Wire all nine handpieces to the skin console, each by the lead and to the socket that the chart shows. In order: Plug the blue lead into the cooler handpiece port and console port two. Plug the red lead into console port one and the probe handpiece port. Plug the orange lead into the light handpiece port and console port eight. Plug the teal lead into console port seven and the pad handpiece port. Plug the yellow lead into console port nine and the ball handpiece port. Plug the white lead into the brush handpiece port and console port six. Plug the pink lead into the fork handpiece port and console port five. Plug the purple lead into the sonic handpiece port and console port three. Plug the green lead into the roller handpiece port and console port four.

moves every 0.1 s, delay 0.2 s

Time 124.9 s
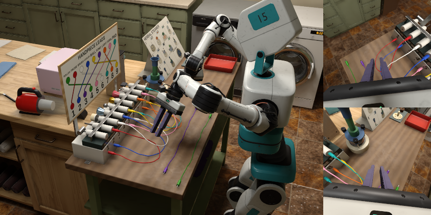C533 R533745671494583555600503505021e575665694 L494743569458585468430492570021e539666520

R522519498501516498500 L518517485497482498500
R521519499501515498500e494507497 L518518484497483499500
R517521502500512498500e495507500 L516520484497486499500
R512521504500508499500 L512521486498489499500
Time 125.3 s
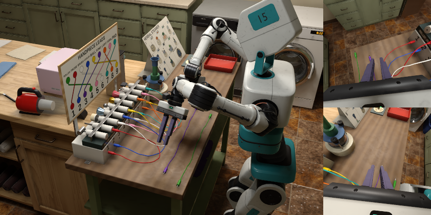C533 R543754670510582556598502480021e571669692 L502751563471584453413497549021e536668525

R507516504 L505517490499494499500
R502509503 L501512494
R500504502 L499506497
R500503501 L499503499500500500500
